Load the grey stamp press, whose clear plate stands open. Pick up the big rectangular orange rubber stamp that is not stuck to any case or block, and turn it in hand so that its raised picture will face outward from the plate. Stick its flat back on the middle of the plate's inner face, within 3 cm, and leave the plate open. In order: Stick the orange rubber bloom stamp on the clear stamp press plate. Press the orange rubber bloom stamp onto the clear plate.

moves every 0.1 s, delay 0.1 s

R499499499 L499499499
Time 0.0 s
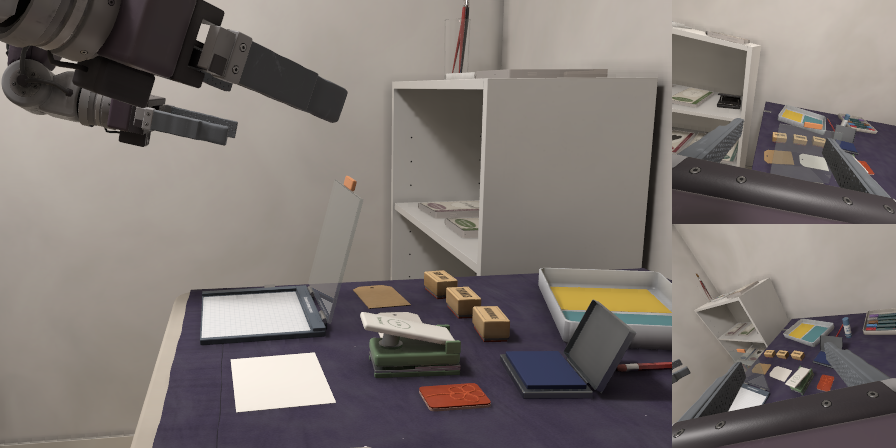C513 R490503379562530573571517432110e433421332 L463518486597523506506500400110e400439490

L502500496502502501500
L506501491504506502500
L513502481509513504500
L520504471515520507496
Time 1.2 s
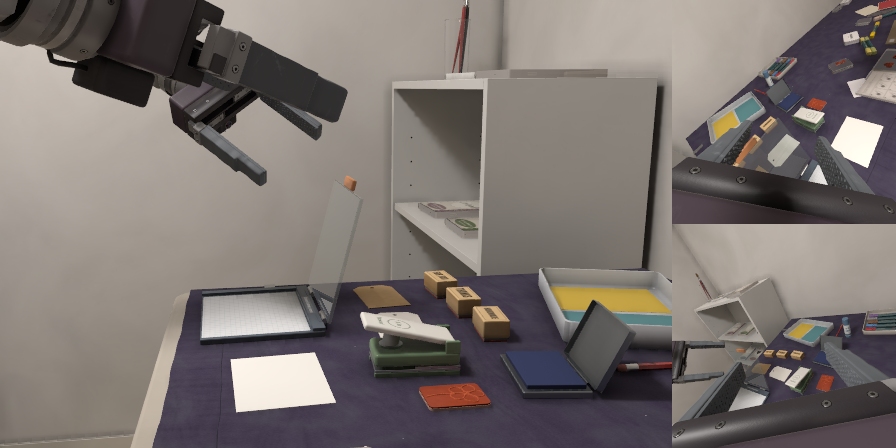C513 R490503378562530572571517432110e433421332 L487523452573554459432553449087e416428467

L526509460526527498500
L526513460526526498493
L525517461527525497500
L524521463527525497495
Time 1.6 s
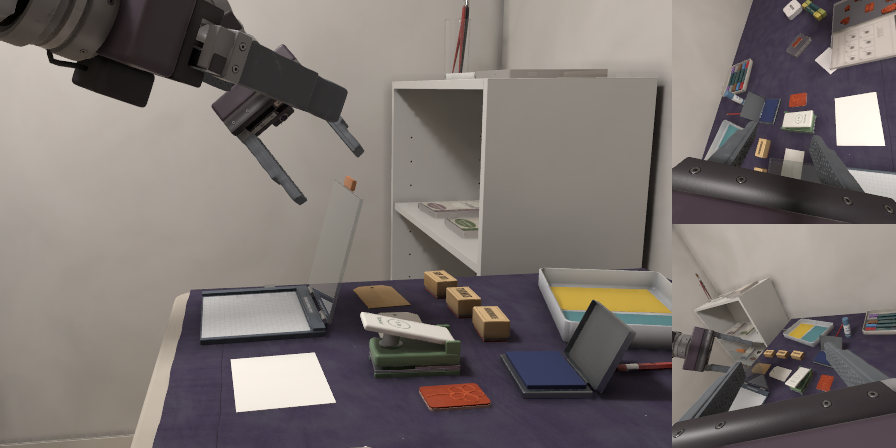C513 R490503378562530572571517432110e433421332 L499528436557569457423564500073e424429454

L523525465528524496500
L522529467529522495497
L520532470529521493500
L520534472530520492500
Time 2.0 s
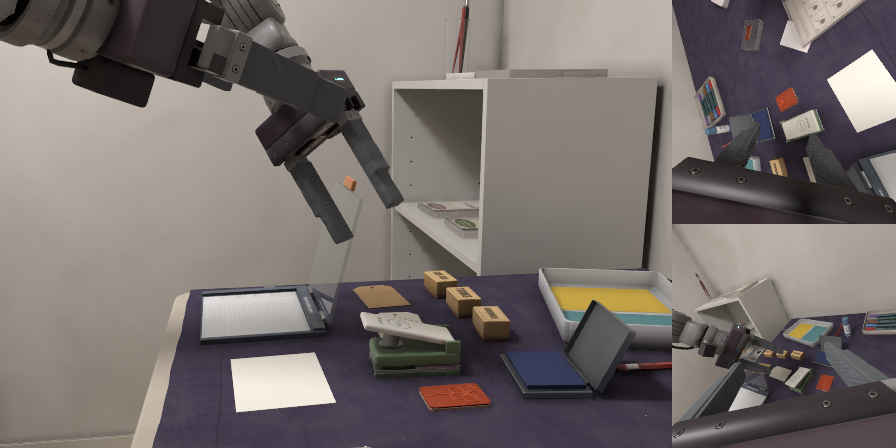C513 R490503378562530572571518432110e433421332 L509539421549582470435557551065e433435440

L517531476527517492500
L514524481522513492500
L510520486519511493500
L510520487519510492500
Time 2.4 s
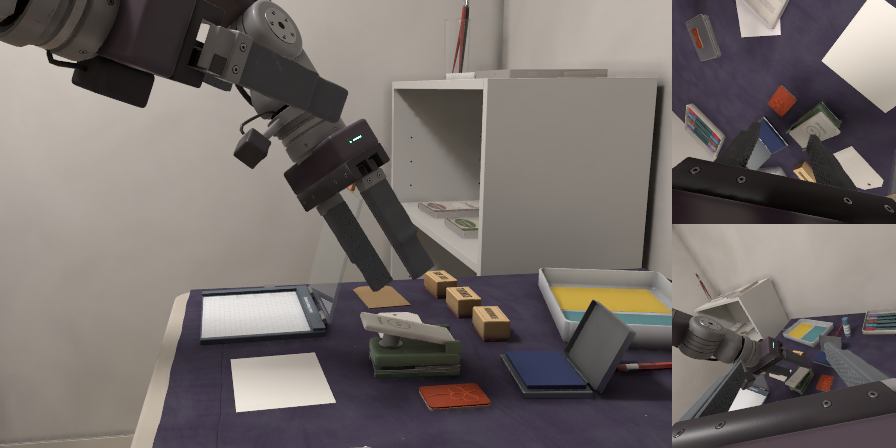C513 R490503378562530573571518432110e433420332 L517552411553584490458536583065e439447424

L512522484523512488500
L514523481526513484500
L512519482524512483500
L508514487519509485500
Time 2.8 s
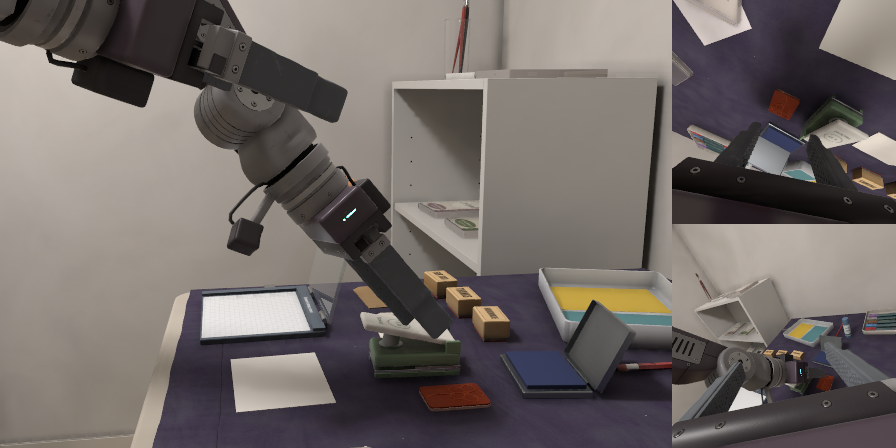C513 R490503378562530573571518432110e433421332 L523561404568573507478511597065e440460411

L504508492513506489500
L501504497508503493500
hold
L499500501
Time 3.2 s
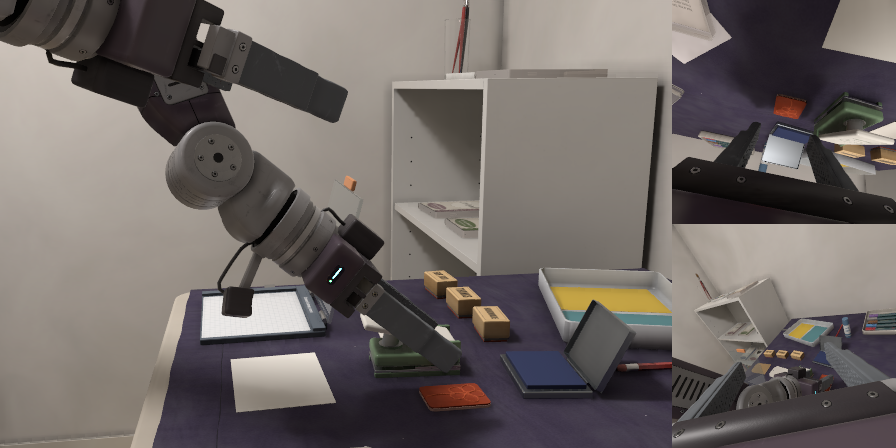C513 R490503378562530573571518432110e433421332 L524563402576564512485500599065e440466407

L499500501500500499500
hold
L498500501500500500500
hold
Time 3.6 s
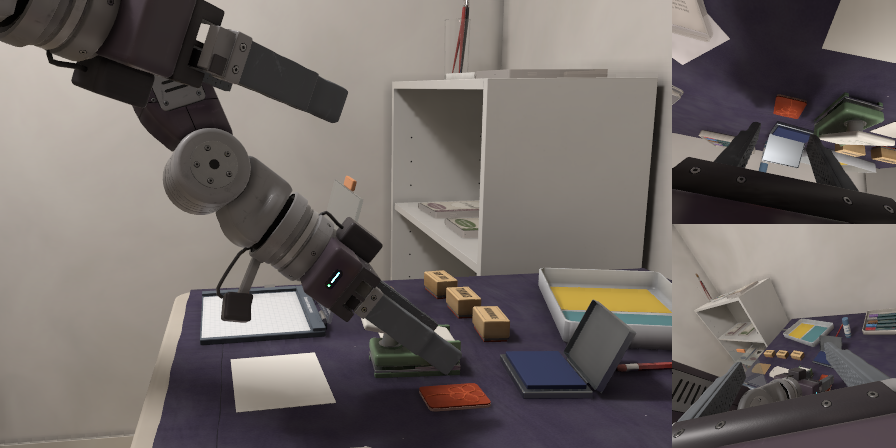C513 R490503378562530573571518432110e433421332 L524564402577563512485499599065e440467406

L499499501
L502502501
L505508501
L508514502
L510518502
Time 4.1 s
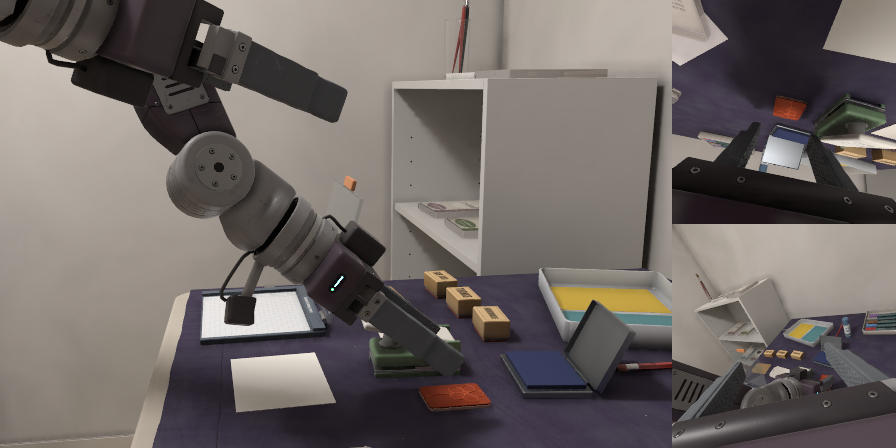C513 R490503378562530573571518432110e433421332 L526566402577563512485499599065e440471407

L509520502
L506518501
L503513501
L501508501
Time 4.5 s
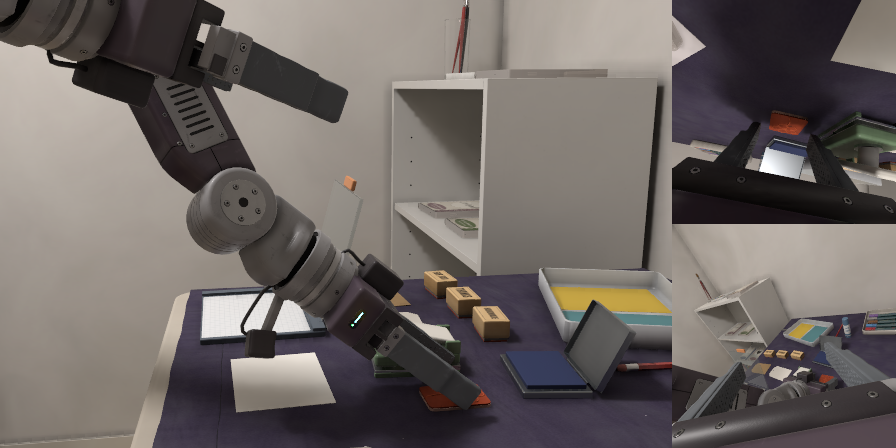C513 R490503378562530573571518432110e433421332 L529573403576563512485499599065e441479408

L500504500
R500500501
hold
hold
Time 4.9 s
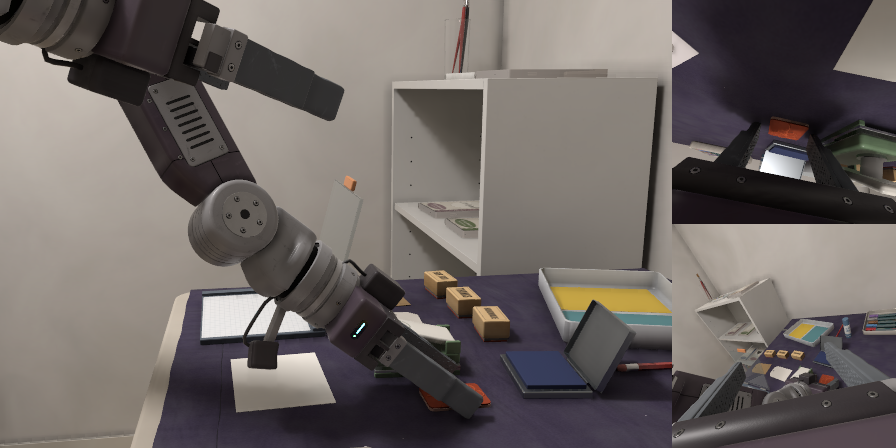C513 R489503378562530573571517432110e433421332 L530575402577563512485500599064e441482408

L499504501
L499504501500500500500
hold
hold
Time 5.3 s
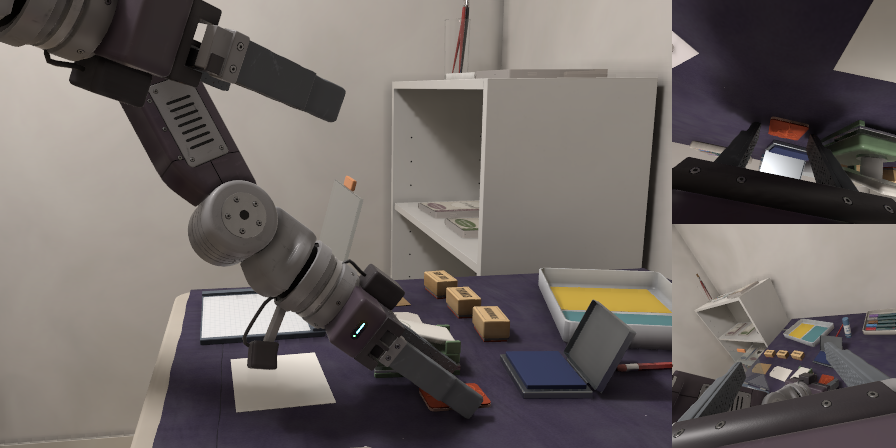C513 R489503378562530573571518432110e433421332 L530575402577562512485500599065e441482408

L500501501500500501496
L500498501500500501489
hold
hold
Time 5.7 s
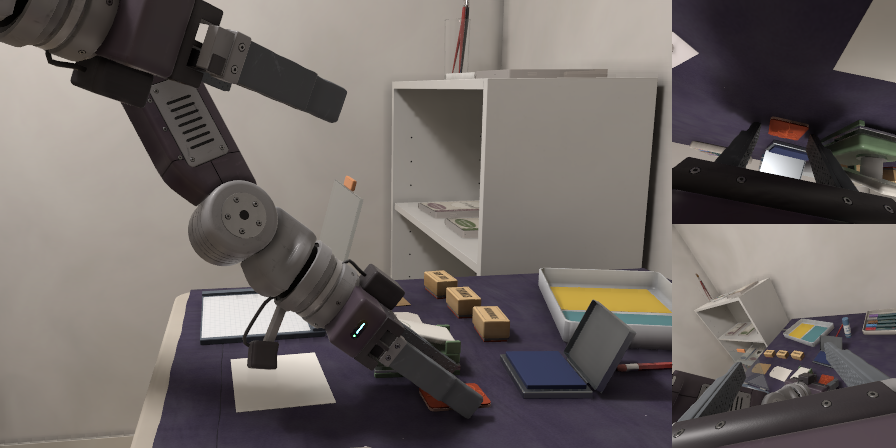C513 R490503378562530573571518432110e433421332 L530575403577563512485500599054e441481408

hold
hold
L498499500500500500460
L499499500500500500460
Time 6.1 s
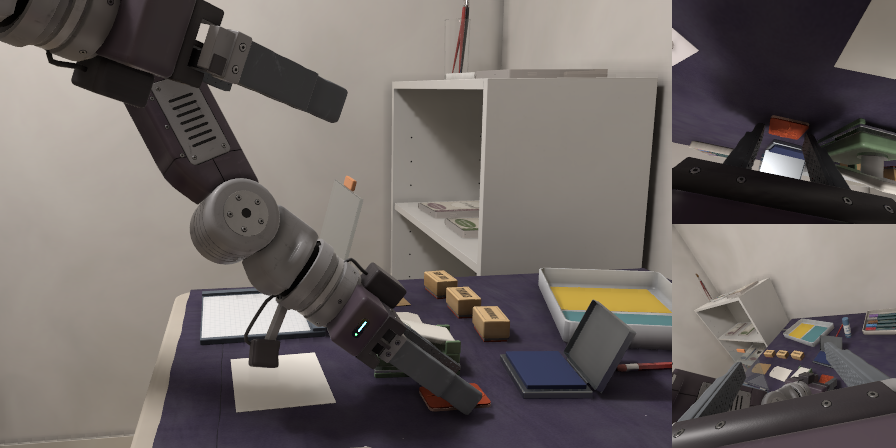C513 R490503378562530573571518432110e433421332 L530574403577563512485500599054e441481408

L499499500500500500490
L499499501500501500490
L499499501500501500490
hold
